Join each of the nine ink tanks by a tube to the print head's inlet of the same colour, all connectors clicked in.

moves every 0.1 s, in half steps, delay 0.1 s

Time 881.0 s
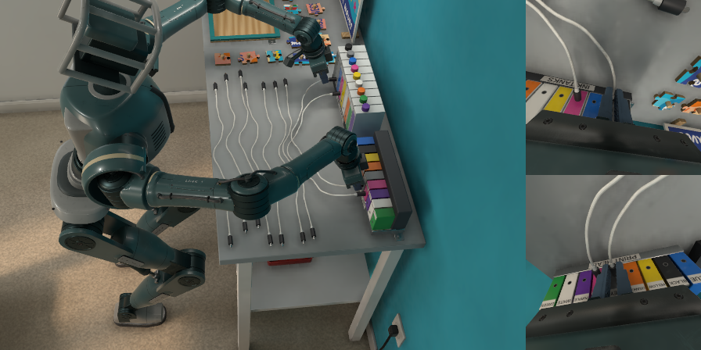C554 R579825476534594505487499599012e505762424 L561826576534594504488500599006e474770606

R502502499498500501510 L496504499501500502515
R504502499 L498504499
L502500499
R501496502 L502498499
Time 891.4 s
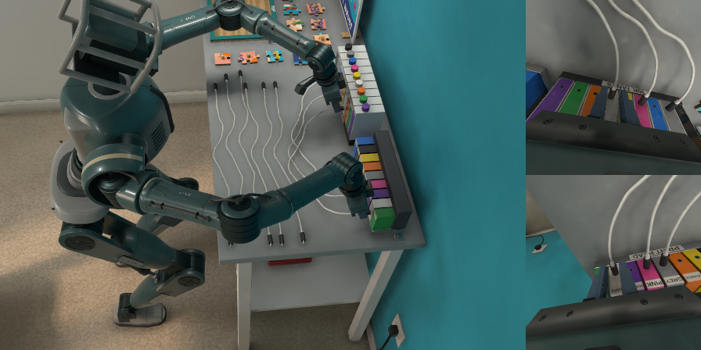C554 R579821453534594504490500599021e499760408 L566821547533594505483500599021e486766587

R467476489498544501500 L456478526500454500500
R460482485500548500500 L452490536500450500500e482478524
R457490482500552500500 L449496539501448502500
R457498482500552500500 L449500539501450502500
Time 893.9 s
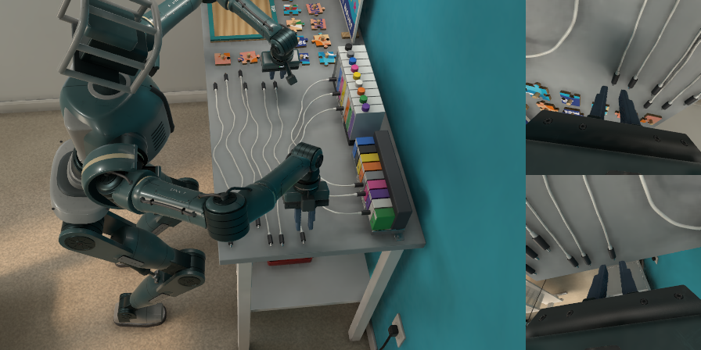C554 R541825440504594466599500511021e494751403 L522826578495594534401500486021e469764609

R496548501 L496546499500506500500
R498544501500502500500e510532497 L499544498
R500532500 L500534500
R502520499 L500520500
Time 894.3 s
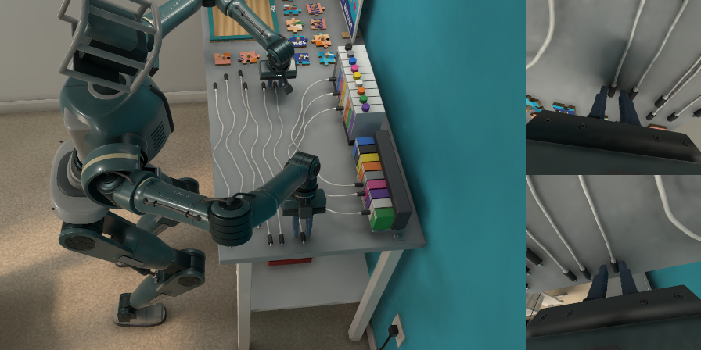C554 R540834440503594466599500510021e496757403 L522835578496594534401500488021e470768609

R500508500 L500508500
hold
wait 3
R498504501501500502479 L500504500500500500479
hold
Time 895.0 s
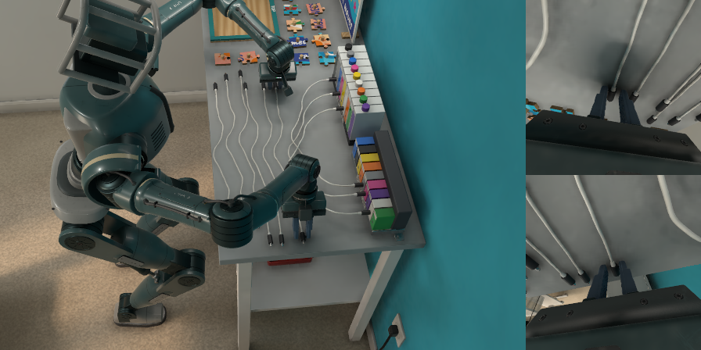C554 R541834440504594466599500510021e497757403 L522836578496594534401500488021e470768609

hold
hold
hold
hold
R500500500500498500500 L504494499500504500500
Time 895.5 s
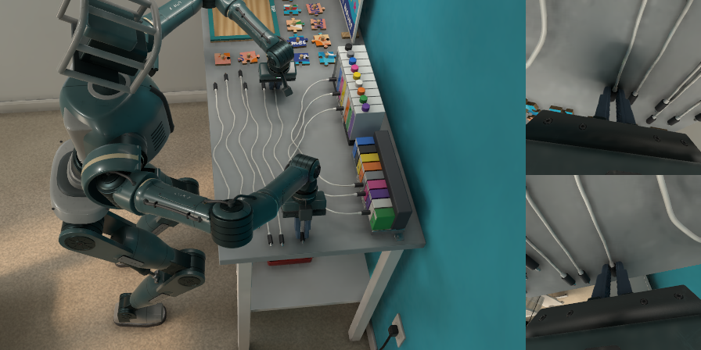C554 R541834440504594466599500510012e497757403 L521836578496594534401500488011e470768609

R504488499 L508478493500508500500
R510474499500488500500 L514458483500518500500
R517464501500470500500 L519446473502532499500e503468491
R521462502500456500500 L526448463500544500500e511468482
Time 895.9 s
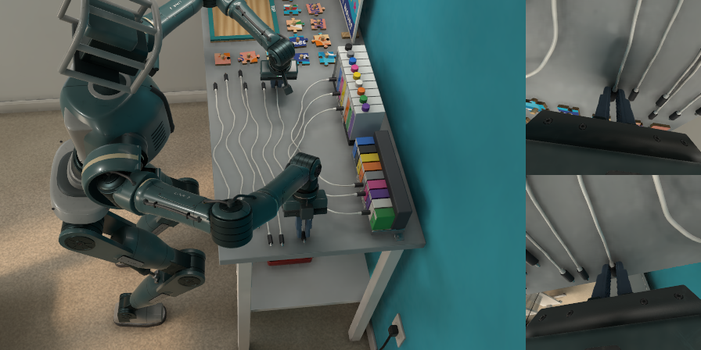C554 R542831440506594466599500517012e496755402 L524830575499594534400500499011e471764608

R526462503500450500500 L535456452500548500500
R530466503500448500500 L542470445500548500500
R535470504500448500500 L544486438500548500500
R539476505500448500500 L543496437499548498500
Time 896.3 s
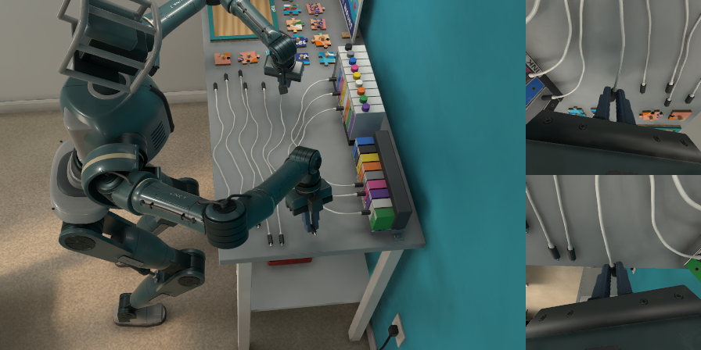C554 R548823441518594471585500552012e493753400 L531821564511594532406499534011e476761601

R545482503500448500500 L545500436499548498500
R547492504500448500500 L545500434500548500500e526494461
R548498506500448500500 L545500434500548500500
R546502507500448500500 L545498434499548498500
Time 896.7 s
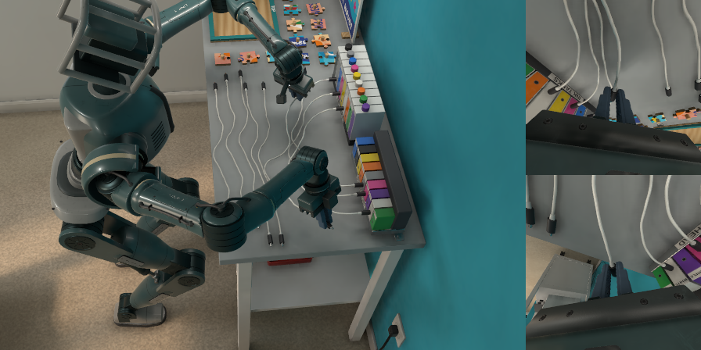C554 R558820442527594480559500581012e493754399 L541821550522594526424499565011e482761592

R546506507500448500500 L543500437499548498500
R544510507500446500500 L545502436500548500500
R542512508500448500500 L550504439500548500500
R543514510499448498500 L554510450499548498500
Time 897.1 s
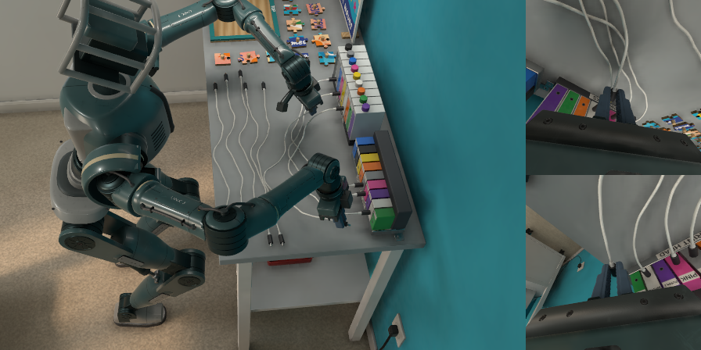C554 R568821443533594492523500597012e494758399 L551821536530594516452500588011e487763584

R539516511499450498500e511518509 L557520468499546498500
R534516508500460500500e510514512 L556522485500540500500
R527510506500476500500 L545516497500530500500
R520504504500488500500 L532510503499518498500
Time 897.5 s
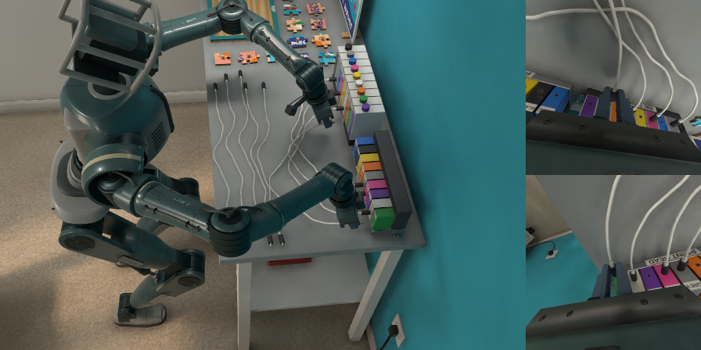C554 R576825445534594503491500600012e497762402 L563825530533594506482500598011e490768578

R513500502 L522504504
R508500500 L515500502502502499500
L506500500
L500502500500500500500
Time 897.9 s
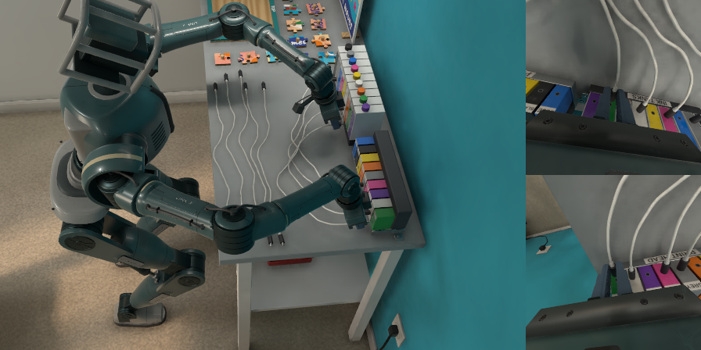C554 R578825445534594504488500599012e498763403 L567826530534594504488500599011e491769576

hold
R500500500
hold
hold
R507500502 L505498503
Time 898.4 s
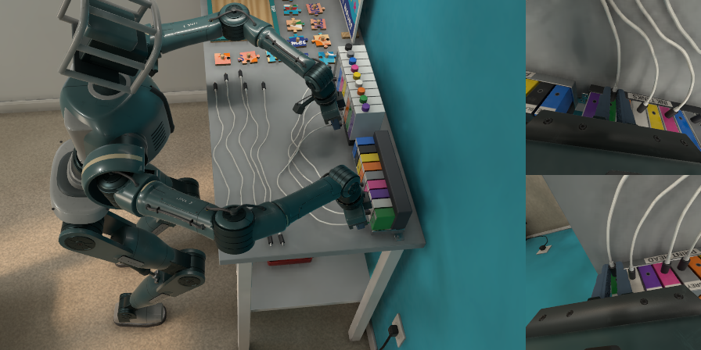C554 R578825445534594504488500599012e498763403 L567826530534594504488500599011e491770576

R511498503 L511498503
R511498503 L513500502
R511500501 L513500502
R515500500499500498500 L513500502499500498500e503496491
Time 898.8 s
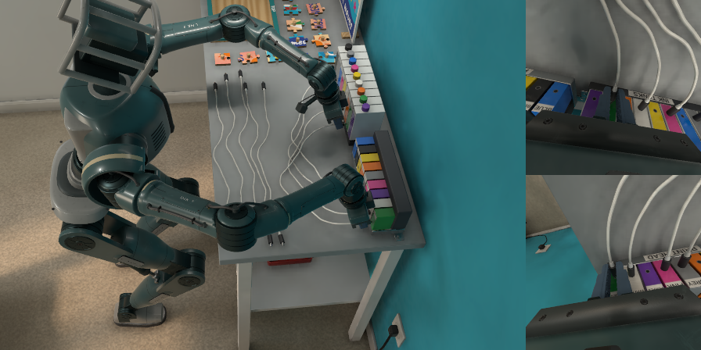C554 R581825446533594504488500599012e499763405 L570826531534594504488500599011e491770574

R520500502501500496500 L518500503501500496500
R526498503502500493500 L525498505502500493500
R532498503501500491500 L530498508501500491500
R537498503501500489500 L534496508501500489500
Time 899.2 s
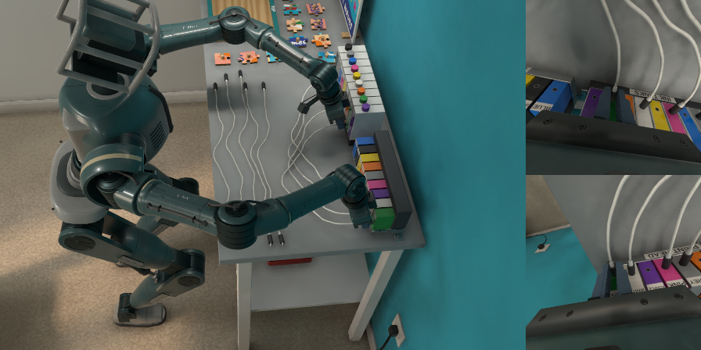C554 R582825446533594504487500599012e500764407 L571826531534594505488499599011e492770572

R541496504502500487500 L539496511500500487500
R543496504504500484500 L539496511
R541496504 L537494512500498487500
hold
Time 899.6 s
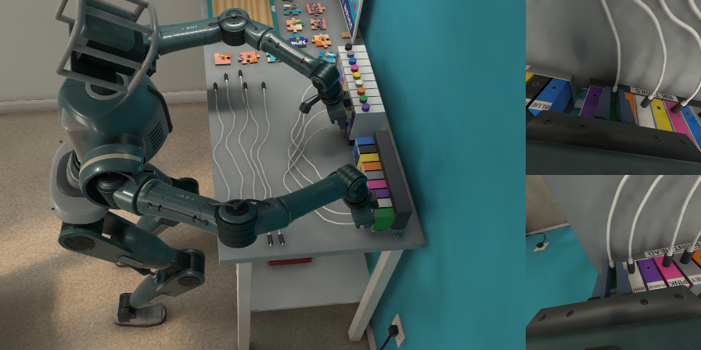C554 R583825446535594504487500599012e500765408 L572826531535594504489500599011e492771571

R537496503 L535496510
R526498503501500491500 L525496507501498491500
R515498502501500496500 L514498504499498498500
R504500501500500500500 L502498501500500500500
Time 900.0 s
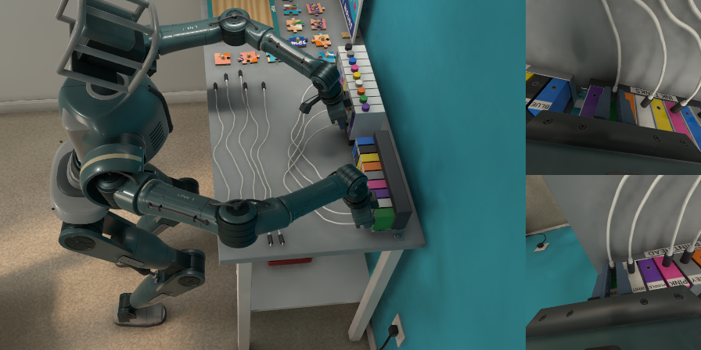C554 R583825446534594504488500599012e500764407 L572826531534594504488500599011e492770572

R498500499500500500500 L496500501500500500500
R498500499500500500500 L496500499
hold
R498500501
hold
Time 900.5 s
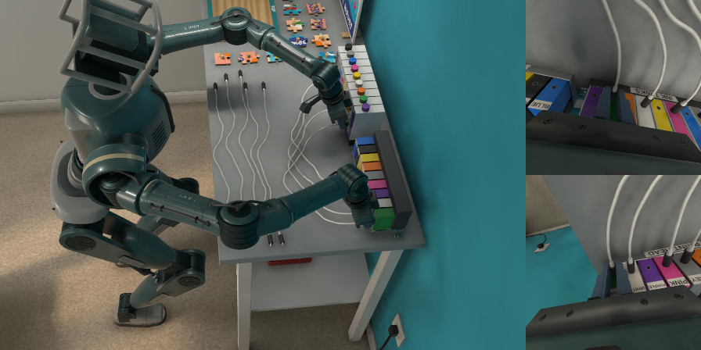C554 R583825446534594504488500599012e500764407 L572826531534594504488500599011e492770573

R498500499501500502510 L496500499499500502510
R498500501 L496500499
L498500501
R502500501
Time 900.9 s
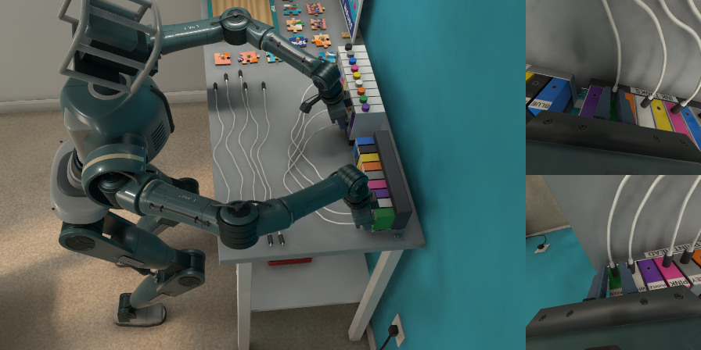C554 R583825446533594504488500599022e500764407 L572826531534594504488500599011e492770572

R502498499 L498496501
R491486499 L485482500500498500500
R478470496499502498500 L473464502500494500500
R467464493499518498500 L458460513500478500500e488464529
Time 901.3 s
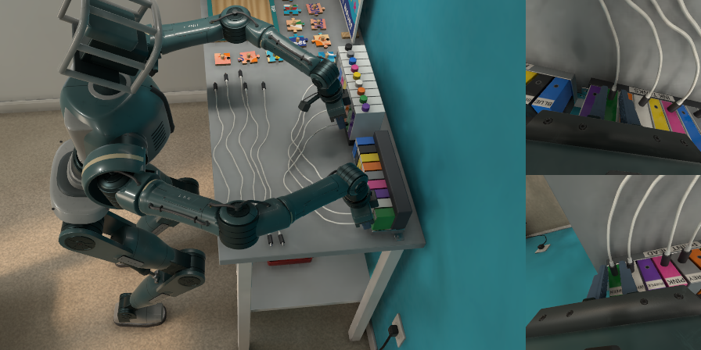C554 R581822446533594504488500599022e499762405 L569822531534594504486500599021e491768575

R460466493500536500500 L449464526500462500500
R451474492500546500500 L441480541500454500500
R443484490500550500500 L438492550501452502500
R440494487500552500500e483472486 L437500555501452502500
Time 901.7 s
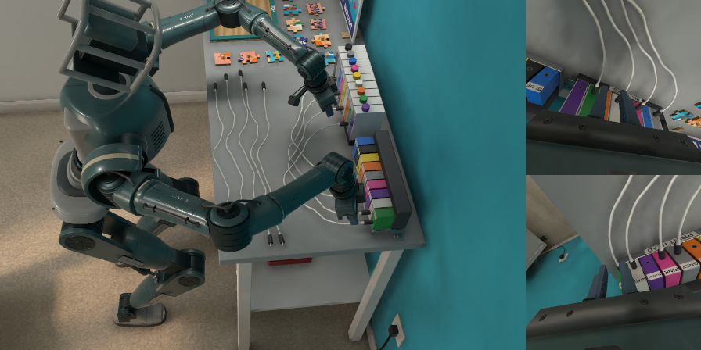C554 R570816444533594493520500598022e495756400 L557817539531594515456500590021e487762584

R440500489500552500500 L439502554500452500500
R438502490501552502500 L437502555498450501500
R436502490501552502500 L437502555499450502500e472488540
R436502490500552500500 L437502555501450502500
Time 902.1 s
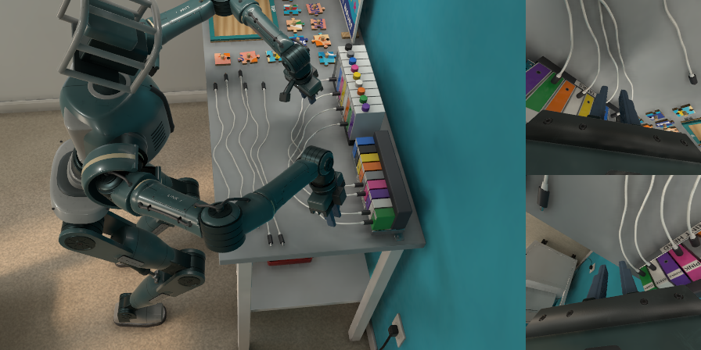C554 R557816442528594481556500583022e491752398 L543818551523594525426500568021e481760594

R437502492500552500500 L439502552501452502500
R437502492500552500500 L439502552500452500500
R437502492500552500500e493486496 L437502553500450500500
R437502492500550500500e493488496 L436500551501450502500
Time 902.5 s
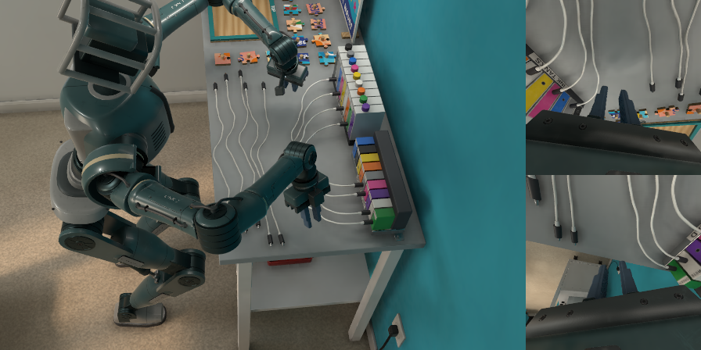C554 R543817440519594472583500556022e489750396 L529818563513594532407500536021e474759603

R437504492501550502500e492492494 L436502551501452502500
R439510492501550502500 L440508550500454500500
R446516494500548500500 L445512546500456500500
R463522495500538500500 L460518533501464502500
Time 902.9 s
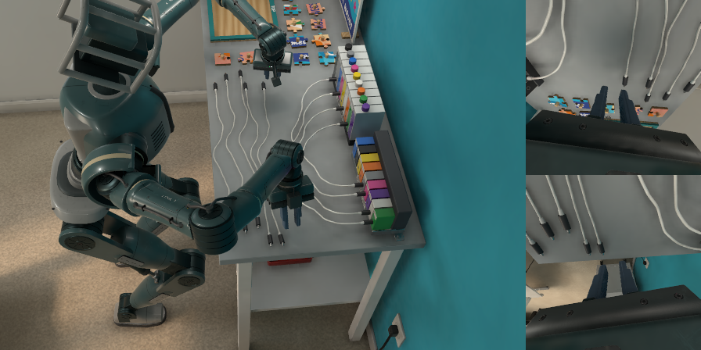C554 R529819439508594467598500522022e488749395 L516819574501594534400500502021e466761611

R480522498500526500500 L478524517501476502500
R492520500501514502500 L490524507500486500500
R498514501 L496518501500494500500
R500508500500500500500
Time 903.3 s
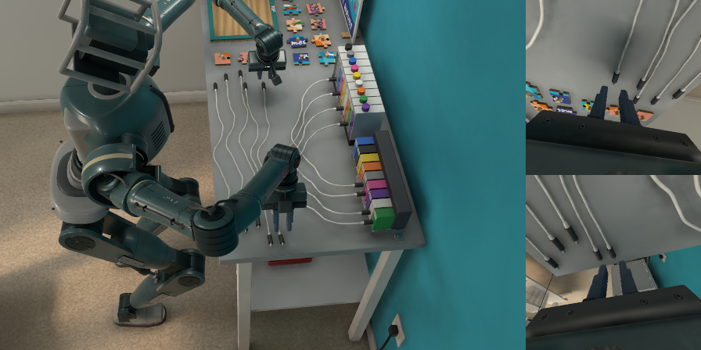C554 R527823438503594466600500510022e489751395 L513824576496594534401500489021e465763613

L500502500
hold
hold
hold
R501518502500490500500 L498518501e500500500
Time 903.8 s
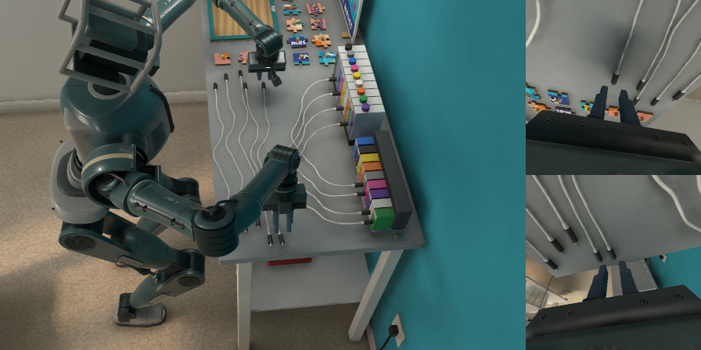C554 R527823438503594466600500510022e489751395 L513824576496594534401500489021e465763613

R501536502500478500500 L496538499
R501544502500480500500 L498546499
R500542500500488500500 L498544501
R500534500500494500500 L500534500
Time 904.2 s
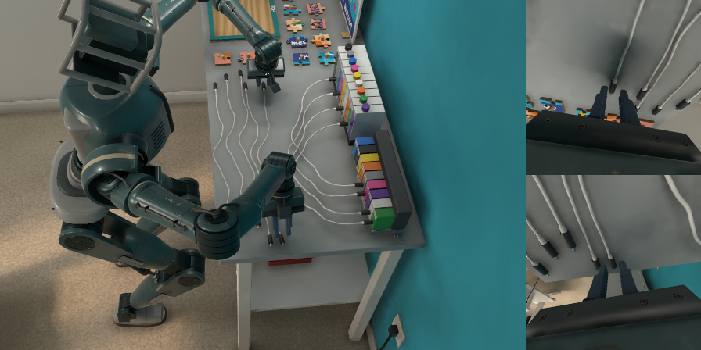C554 R527832438507594466598500522022e490754395 L512833576496594534401500489021e465766613

R500522500 L500524500
R500510500
L500504500
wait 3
R500502500500500500479 L500504500500502500479
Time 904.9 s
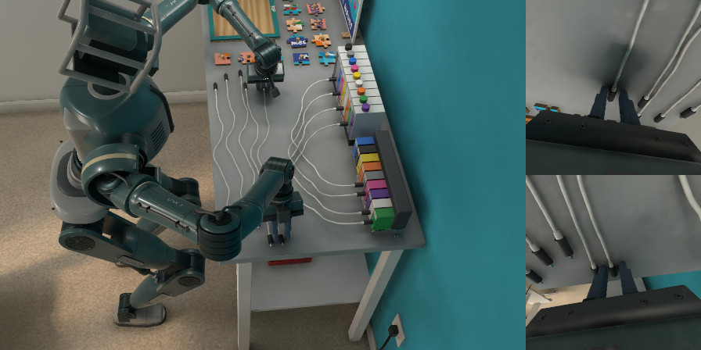C554 R527834438508594467597500523022e491756395 L512836576496594534401500489021e466767613

hold
hold
hold
hold
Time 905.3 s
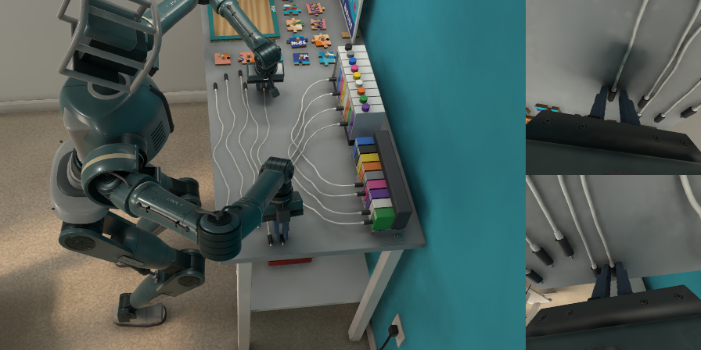C554 R527834438508594466597500523011e491756395 L512836576496594534400500490020e466767613

hold
hold
hold
R504496501500498500500 L504494499499502498500
R509482503500496500500e497484503 L508474493499508498500
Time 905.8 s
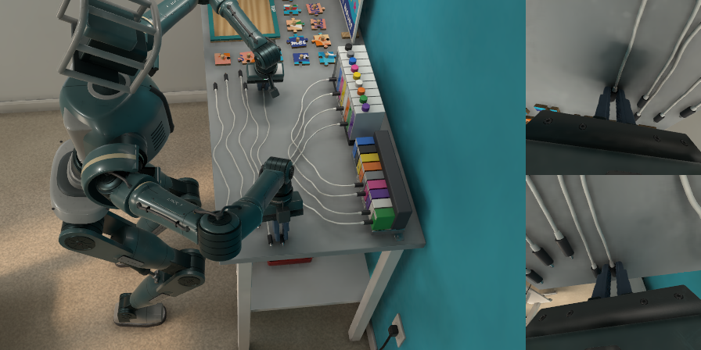C554 R527834438508594466597500523011e491756395 L512836576496594534400500490011e466767613

R515464508500484500500 L519452480500520500500
R522450512500466500500 L531436463500536500500
R534450517500454500500 L543444449500548500500e526468469
R546454521500450500500 L553460436500554500500e537474457
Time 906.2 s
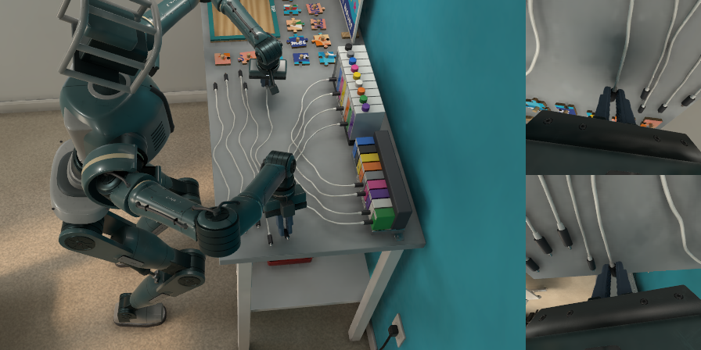C554 R531826441514594469591500540011e489751395 L517825570504594534401500510011e469762609

R554466527500448500500 L561480425500554500500e545486449
R560480532500448500500 L566492421500554500500e544492447
R562490533500448500500 L564500422500554500500
R563496535500448500500 L563502420499552498500
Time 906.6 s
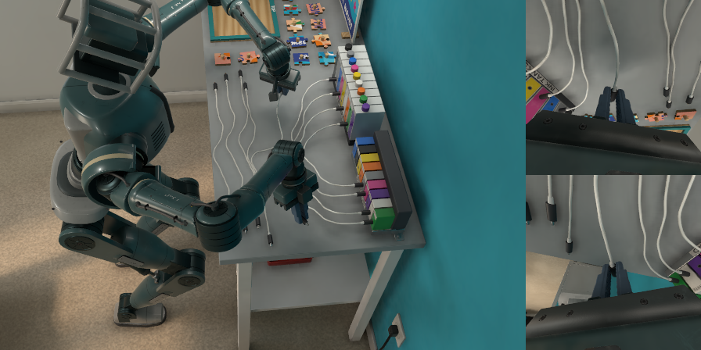C554 R543820447524594476569500572011e492750399 L531821554516594530413499549011e479760597

R563500535499446498500 L563500420499554498500
R563502535501446498500 L563500420499554498500
R564504533502446499500 L563500420500554500500
R564508531500448500500 L563502420500554500500e529508439
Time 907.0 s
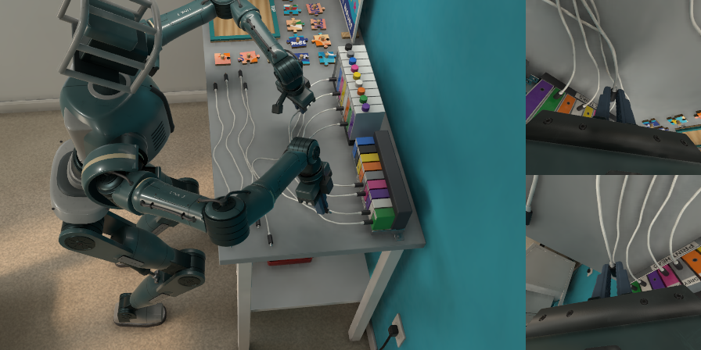C554 R557820454532594488536500593011e495754403 L544821537527594521439500579011e487762584

R561514527500448500500 L568508429499554498500e526514442
R559520522499448498500 L573518446499554498500e520520450
R552520513499456498500 L570522468499546498500
R542514508500470500500 L560520490500534500500
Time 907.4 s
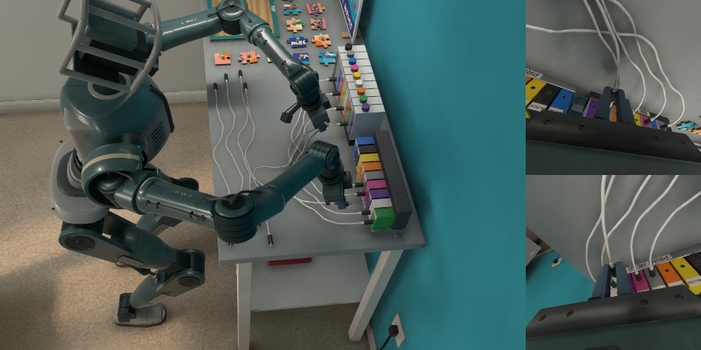C554 R570823459534594500498500600011e499759408 L560824523533594509475500597011e491766573

R529506506500484500500 L541514504500520500500
R518504505 L527506506
R511500503 L518502503
R504500501
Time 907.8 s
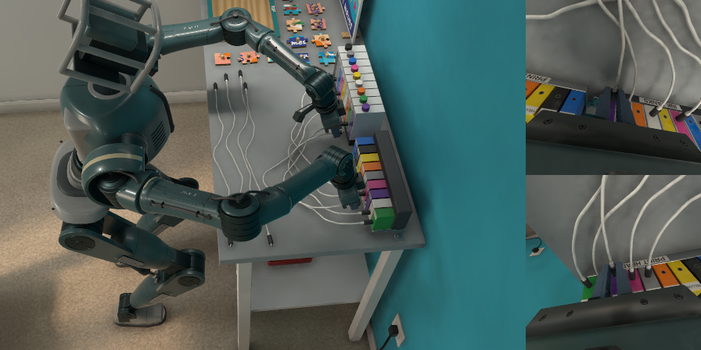C554 R576825460534594504487500599011e501762411 L568826522534594504487500599011e493769569

hold
hold
hold
hold
R506500498 L505498503
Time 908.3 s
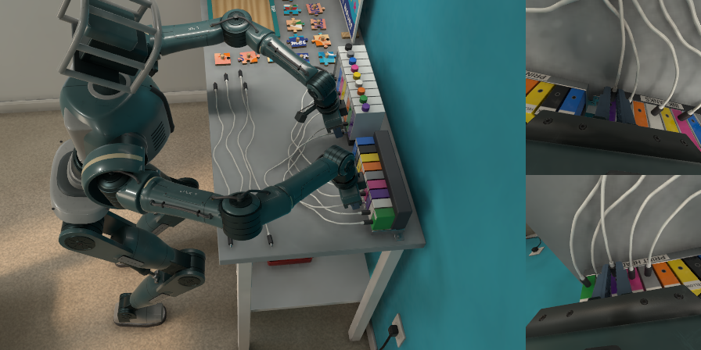C554 R576825460534594504488500599011e501762411 L568826522534594504487500599011e493769569

R510500499 L510498505
R511500501 L511500503
R511500503 L511500503
R515500502501500498500 L513500502499500498500
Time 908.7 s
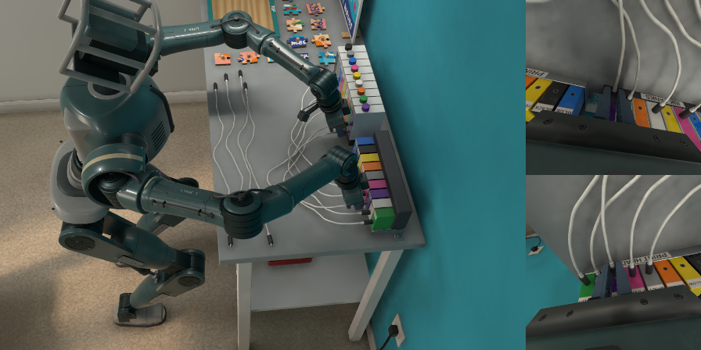C554 R579825460534594504488500599011e502762412 L571826523533594504487500599011e493770567

R518500503501500496500 L518500503501500496500
R523498501500500494500 L525500505502500493500
R530498501501500491500 L530498510501500491500
R534498500501500489500 L533496513501500489500
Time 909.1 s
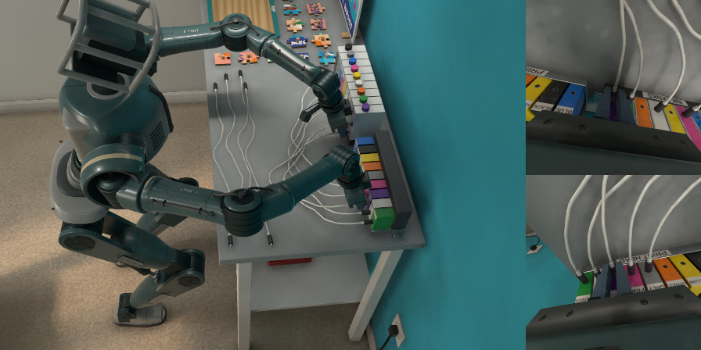C554 R580825461534594504487500599011e503763414 L572826523534594504488500599011e493771566

R538496501500500487500 L540496513500498487500
R535496500501502489500 L540496513
R537496499503502489500 L536496514502498487500
L538496514
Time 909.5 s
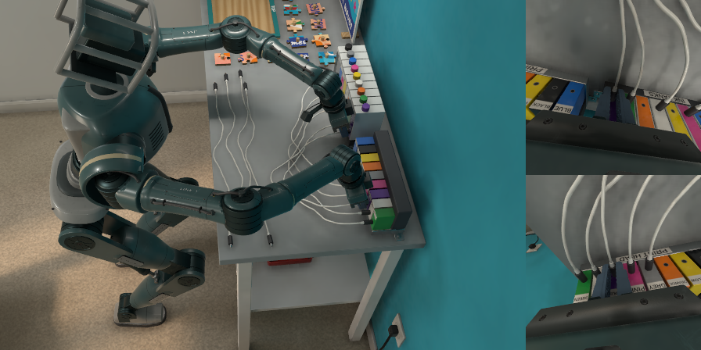C554 R581825461535593504488500599011e503764415 L573826523535594504488500599011e493771565

R534496500 L535496512
R523496499500500494500 L524496509500498494500
R512498498499500498500 L512498507499498498500
R501498498500500500500 L503500503500498500500
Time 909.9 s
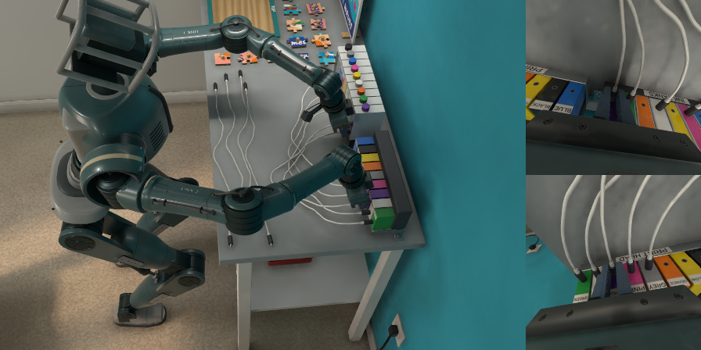C554 R581825461534594504488500599011e503763415 L573826523534594504488500599011e494771565

R495500497501500502500 L496500501499498502500
R493500498 L496500501
L496500501
hold
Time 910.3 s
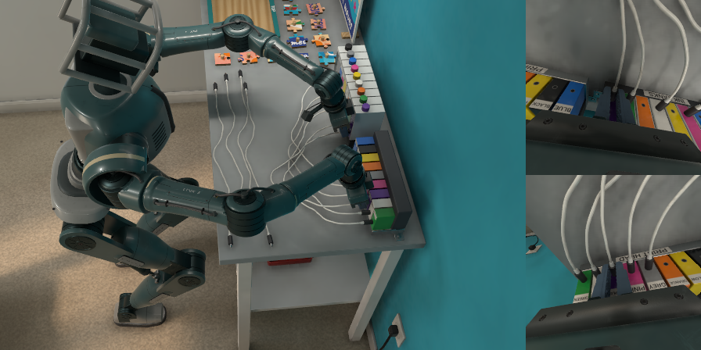C554 R581825461534594505488500599011e503763414 L573826523534594504488500599011e494771566

hold
R495500497499500502510 L496500501501500502510
R497500497 L498500501
L500500500
R501498502 L500498500
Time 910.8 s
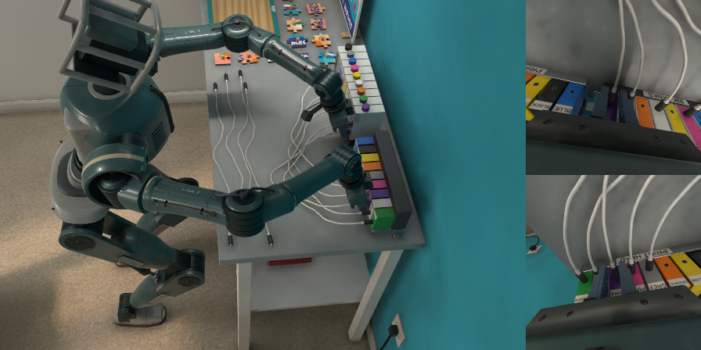C554 R581825461534594504488500599021e503763414 L572826523533594504488500599021e493771565

R492488500e495482497 L487482500500498500500
R480472498500502500500e490474486 L472464504500494500500e490470528
R464462492500516500500 L451456523500478500500e484460549
R449462491500534500500 L433464541500462500500e478462563
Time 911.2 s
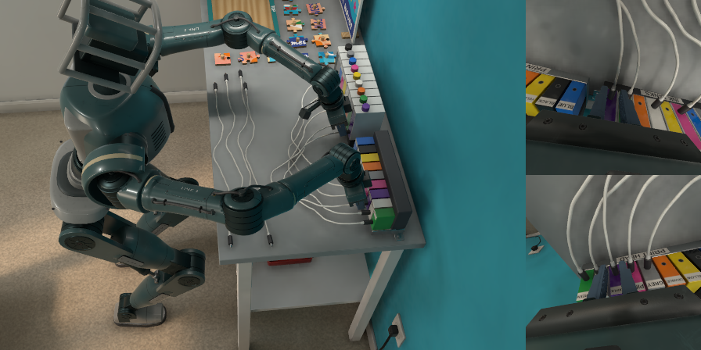C554 R578821460534594504490500599021e501759411 L568821524533594506484500599021e492766571

R436472490500544500500 L421478562500454500500e471468576
R428486489500548500500 L416494574500450500500e466480580
R423498486500550500500 L415502578500450500500e461482577
R423502486500552500500 L415504578499450502500
